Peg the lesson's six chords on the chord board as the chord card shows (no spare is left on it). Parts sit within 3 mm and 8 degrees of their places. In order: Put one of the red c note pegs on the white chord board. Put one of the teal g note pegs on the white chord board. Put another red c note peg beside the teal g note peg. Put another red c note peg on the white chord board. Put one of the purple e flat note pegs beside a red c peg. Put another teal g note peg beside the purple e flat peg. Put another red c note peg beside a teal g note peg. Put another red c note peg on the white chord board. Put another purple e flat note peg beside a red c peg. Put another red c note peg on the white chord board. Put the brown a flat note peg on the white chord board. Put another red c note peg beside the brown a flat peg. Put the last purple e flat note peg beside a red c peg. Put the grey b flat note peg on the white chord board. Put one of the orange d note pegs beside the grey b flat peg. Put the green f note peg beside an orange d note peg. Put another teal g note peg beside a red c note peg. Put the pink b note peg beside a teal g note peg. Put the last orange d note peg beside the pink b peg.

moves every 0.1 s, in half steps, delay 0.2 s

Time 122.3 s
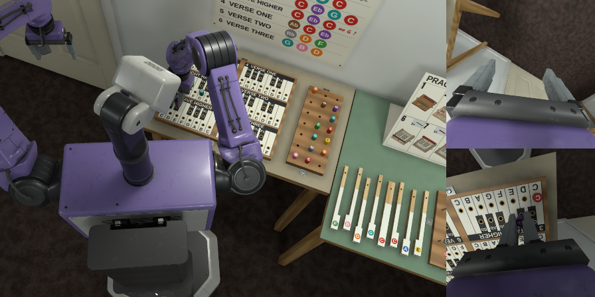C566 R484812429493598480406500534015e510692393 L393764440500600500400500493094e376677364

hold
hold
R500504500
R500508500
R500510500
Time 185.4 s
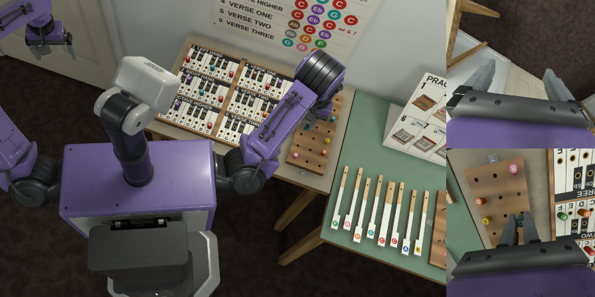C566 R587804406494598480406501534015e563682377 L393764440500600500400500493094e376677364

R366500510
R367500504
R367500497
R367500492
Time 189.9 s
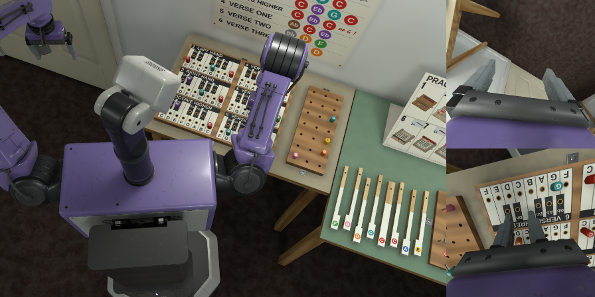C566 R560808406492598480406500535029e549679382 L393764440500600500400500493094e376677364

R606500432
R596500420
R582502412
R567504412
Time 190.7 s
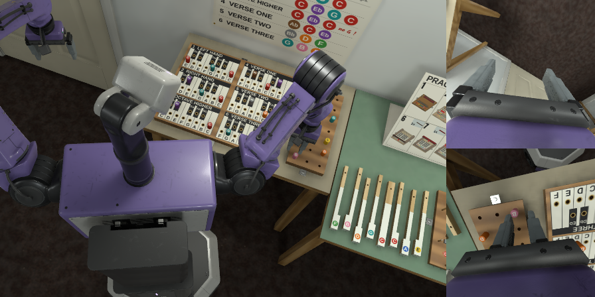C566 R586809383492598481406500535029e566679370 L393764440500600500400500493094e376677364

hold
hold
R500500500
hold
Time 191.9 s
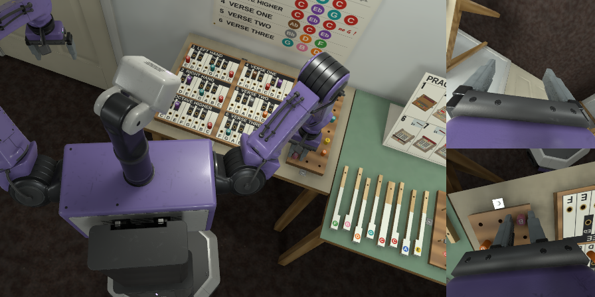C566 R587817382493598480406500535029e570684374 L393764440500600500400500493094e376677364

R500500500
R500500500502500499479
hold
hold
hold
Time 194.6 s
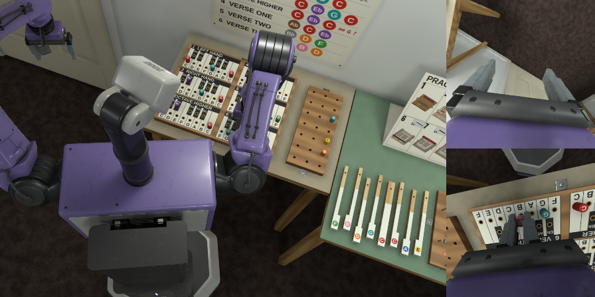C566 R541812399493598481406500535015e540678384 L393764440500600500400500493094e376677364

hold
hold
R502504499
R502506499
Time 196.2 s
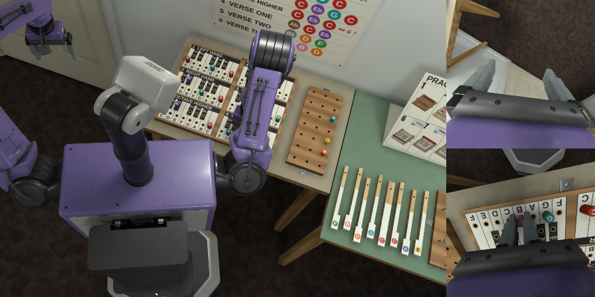C566 R541817399493598480406500534015e541682388 L393764440500600500400500493094e376677364

R500500500500500500514
hold
hold
hold
R500492500
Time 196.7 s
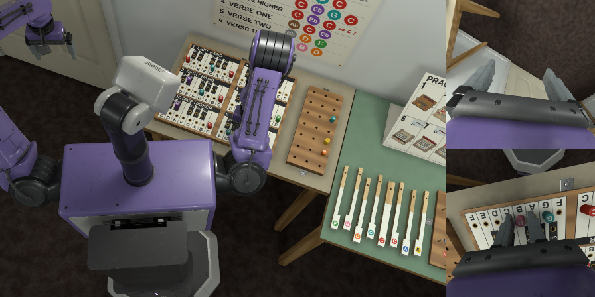C566 R541817399493598481406500534029e541682388 L393764440500600500400500493094e376677364

R500478500
R510462501
R531450504
R564452507
R597468507
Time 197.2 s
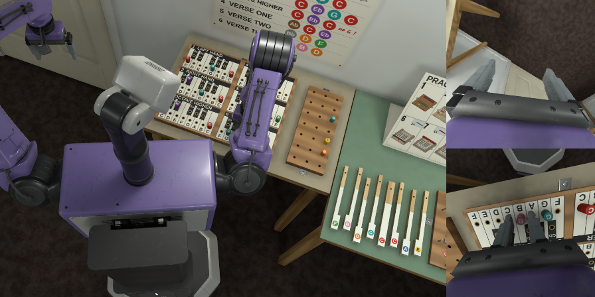C566 R542813399493598481406500534029e541678384 L393764440500600500400500493094e376677364

R620486506
R633498503
R637500495
R636500487
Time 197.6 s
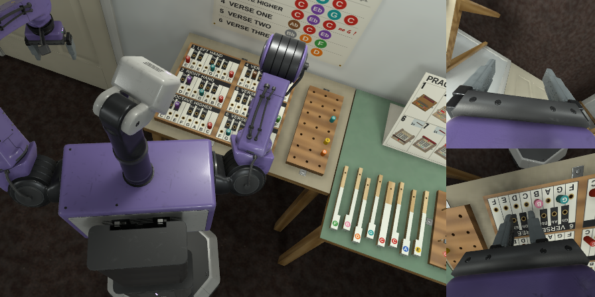C566 R558808401493598481406500534029e551677380 L393764440500600500400500493094e376677364

R634500476
R633500470
R631502464e569522468
R630500458
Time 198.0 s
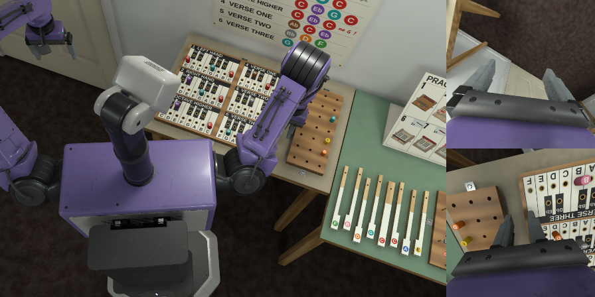C566 R584808398493598481406500534029e563681376 L393764440500600500400500493094e376677364

R621502451
R610504449
R586510457
R557518471
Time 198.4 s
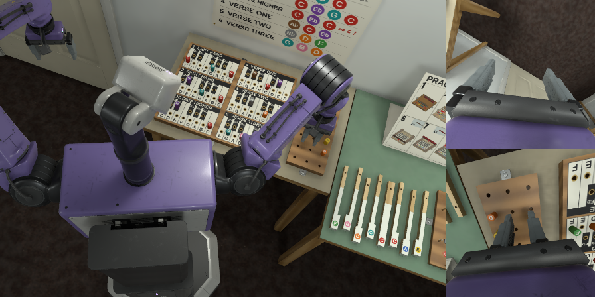C566 R605808390493598481406500534029e574685369 L393764440500600500400500493094e376677364

R531520482
hold
hold
R500500500500500500500
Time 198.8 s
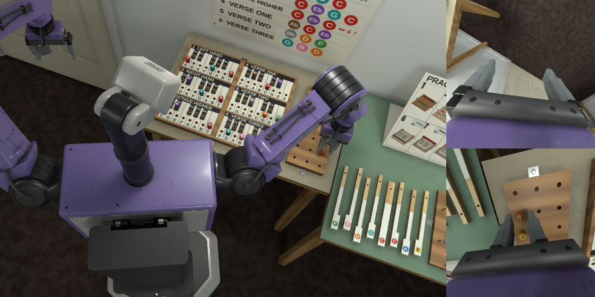C566 R613811386493598481406500534029e578688368 L393764440500600500400500493094e376677364

hold
hold
hold
R500510500
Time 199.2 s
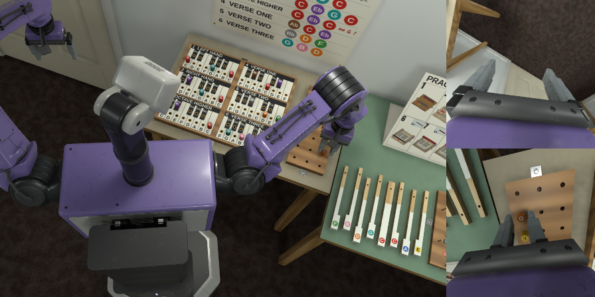C566 R613811386493598481406500534029e579688368 L393764440500600500400500493094e376677364

R500518500
R500526500
R500528500
R500524500
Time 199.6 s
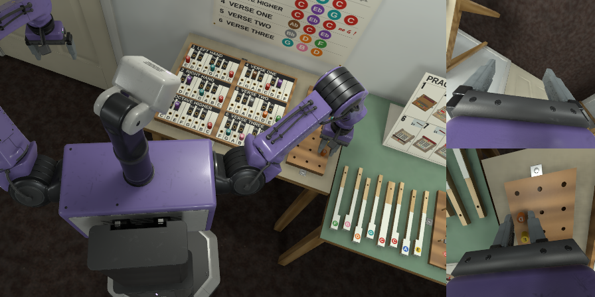C566 R613813386493598480406500534029e580690369 L393764440500600500400500493094e376677364

R500516500
R500508500
hold
hold
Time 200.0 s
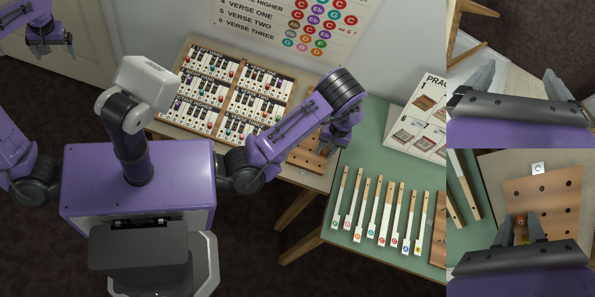C566 R613817386493598480406500534029e581692370 L393764440500600500400500493094e376677364

R498500501500500500479
hold
hold
hold
hold
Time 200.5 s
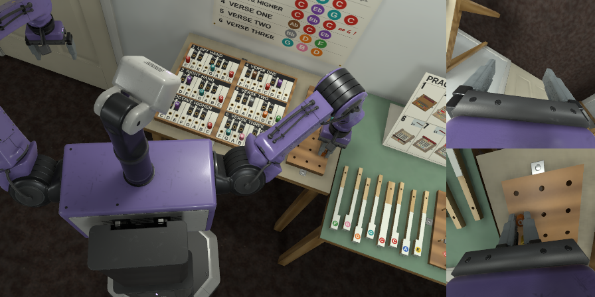C566 R613817386493598480406500534015e581692370 L393764440500600500400500493094e376677364

hold
R500484500
R498466501
R485440507
R465426513
R429436526
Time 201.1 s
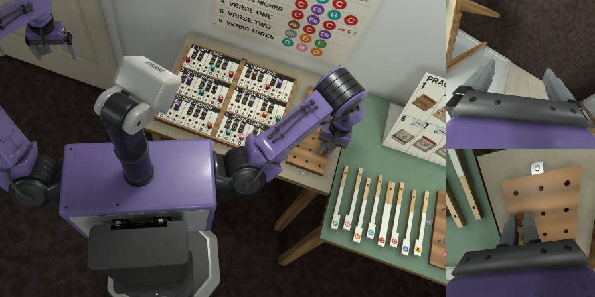C566 R613814386493598480406500534015e579689369 L393764440500600500400500493094e376677364

R398460537
R374484540
R367496537
R362500529
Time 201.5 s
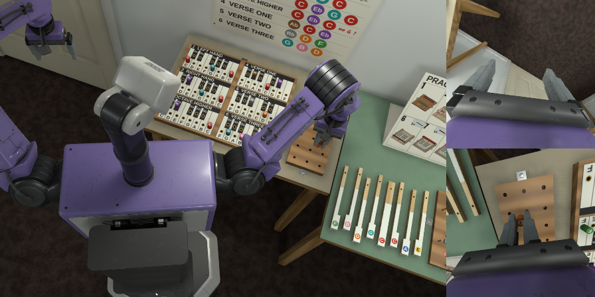C566 R600804391493598481406500534015e568680370 L393764440500600500400500493094e376677364

R359500521
R357500511
R358504505
R373516498
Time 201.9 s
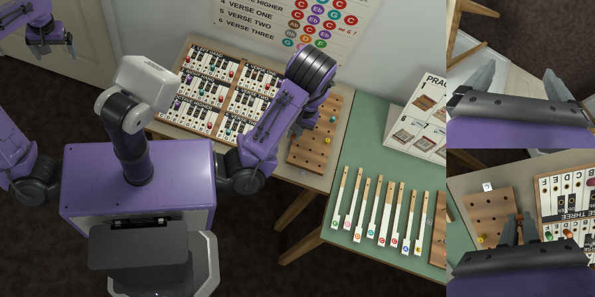C566 R577804396494598480406501534015e555676374 L393764440500600500400500493094e376677364

R392532495
R429542493
R462544496
R487532499
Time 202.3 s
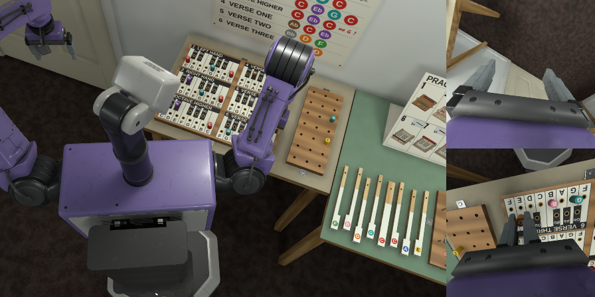C566 R554808395494598480406501534015e546676379 L393764440500600500400500493094e376677364

hold
hold
R500500500
hold
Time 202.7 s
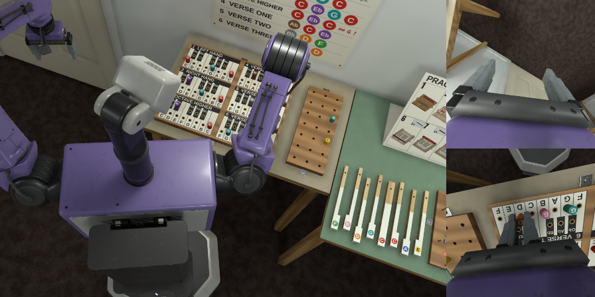C566 R553812395493598480406500534015e547678382 L393764440500600500400500493094e376677364

hold
R501504502
R501508502
R500510500
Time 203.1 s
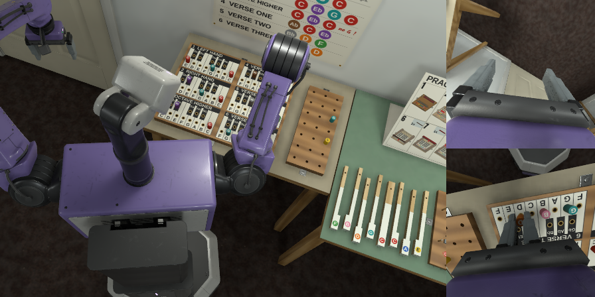C566 R553812395493598480406500534015e547678382 L393764440500600500400500493094e376677364

R500512500
R500512500
R500512500
R500512500
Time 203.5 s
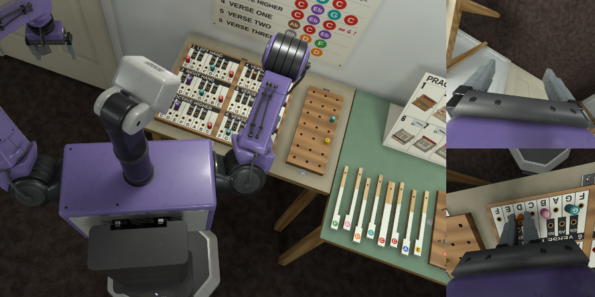C566 R553814395493598480406500534015e548680383 L393764440500600500400500493094e376677364

R500514500
R500512500
R500512500
hold
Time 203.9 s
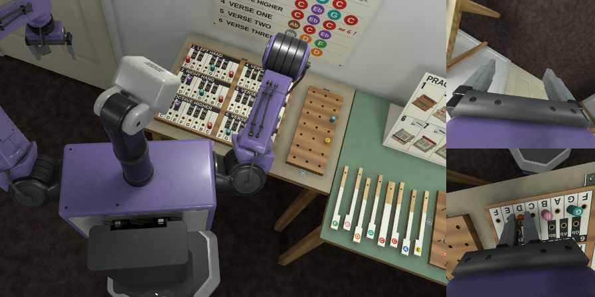C566 R553816395493598480406500534015e549681385 L393764440500600500400500493094e376677364

hold
hold
R501502502500500500514
hold
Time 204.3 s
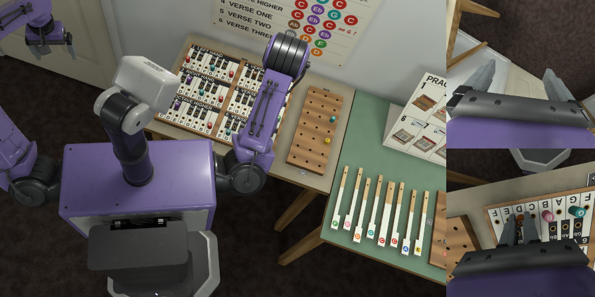C566 R553817395493598480406500534015e549682386 L393764440500600500400500493094e376677364

hold
hold
R499496498
R499484498
R500466500
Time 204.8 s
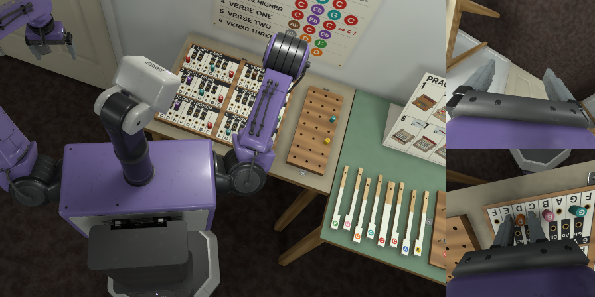C566 R553817395493598480406500534029e549682386 L393764440500600500400500493094e376677364

R503438501
R507412503500500500540
R521394508500500500540
R543388515500500500540
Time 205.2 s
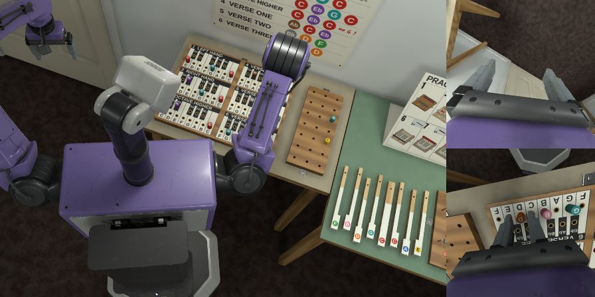C566 R553810395493598480406500534029e547676379 L393764440500600500400500493094e376677364

R574406519500500500535
R601428521e533486455
R622460512e553506478
R631482501497500499500e562516489
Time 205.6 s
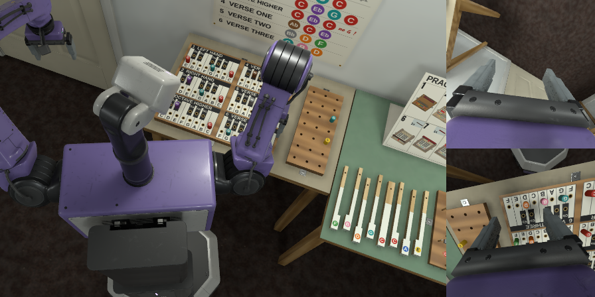C566 R561793398493598482406500534094e547668366 L393764440500600500400500493094e376677364

R627496483e553520497
R612500471e535516506
R586500467e513512513
R561500473e499508517
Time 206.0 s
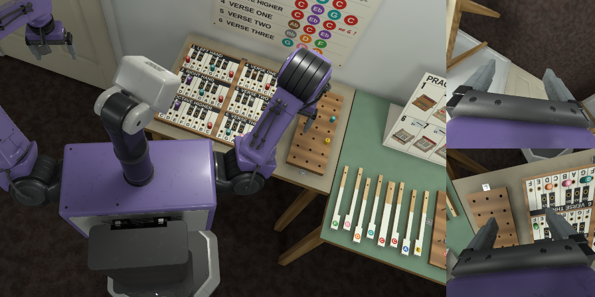C566 R583789398492598481406499534094e556671365 L393764440500600500400500493094e376677364

R534500483e494506513
hold
hold
hold
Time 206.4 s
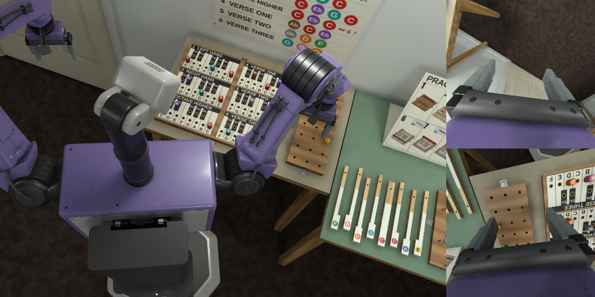C566 R593789394493598480406500534094e556672367 L393764440500600500400500493094e376677364

R500500500
hold
hold
hold
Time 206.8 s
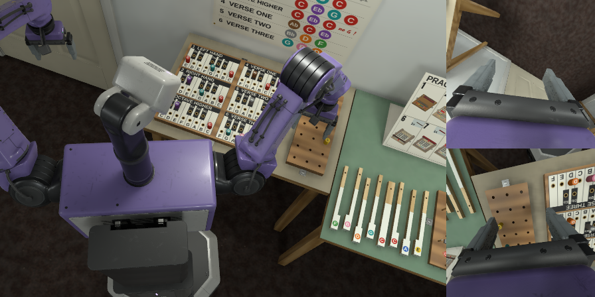C566 R593789393493598480406500534094e556672367 L393764440500600500400500493094e376677364

hold
hold
hold
hold
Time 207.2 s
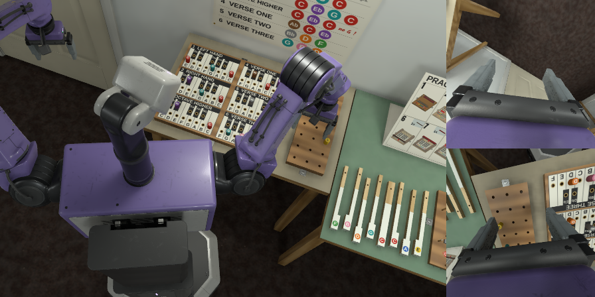C566 R593789393493598480406500534094e556672367 L393764440500600500400500493094e376677364

done
